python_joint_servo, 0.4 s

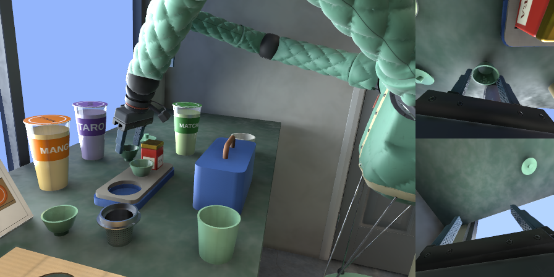R joints 100 21 -83 69 94 -102 49, 939 -61 254, 0 0 -100, 0 100 0, 110. L joints -47 137 27 107 101 -42 42, 804 349 43, 28 -4 -96, 12 99 0, 56. Torso joints 479. Camera 285 1015 327, 36 -89 -29, -92 -40 6
right.servo_j([1.738, 0.372, -1.451, 1.207, 1.648, -1.789, 0.852])
right.gripper.move(0.110)
left.servo_j([-0.822, 2.396, 0.477, 1.875, 1.770, -0.733, 0.728])
left.gripper.move(0.056)
torso.move(0.479)

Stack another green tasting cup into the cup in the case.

right.servo_j([1.739, 0.373, -1.451, 1.209, 1.648, -1.789, 0.854])
left.servo_j([-0.782, 2.361, 0.516, 1.872, 1.833, -0.801, 0.576])
left.gripper.move(0.046)
